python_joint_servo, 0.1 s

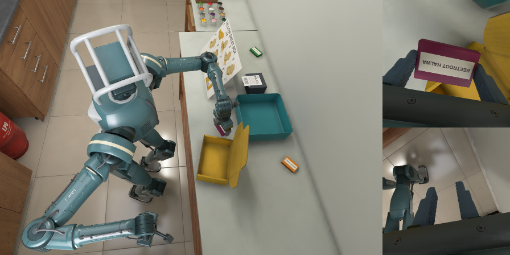R joints 71 112 -69 131 97 -88 20, 246 -436 143, -1 0 -100, 1 -100 0, 30. L joints 85 31 -81 103 77 -100 109, 466 116 131, 14 11 -98, 62 -78 0, 83. Torso joints 348. Base. Camera 366 -499 1142, -5 49 -87, 98 20 6
right.servo_j([1.238, 1.947, -1.213, 2.294, 1.694, -1.535, 0.357])
right.gripper.move(0.030)
left.servo_j([1.480, 0.535, -1.421, 1.799, 1.347, -1.749, 1.903])
left.gripper.move(0.083)
torso.move(0.348)
base.move(0.000, 0.000, 0.000)

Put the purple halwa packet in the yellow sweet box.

right.servo_j([1.238, 1.948, -1.214, 2.294, 1.694, -1.534, 0.356])
left.servo_j([1.523, 0.397, -1.399, 1.711, 1.372, -1.770, 1.792])
left.gripper.move(0.079)
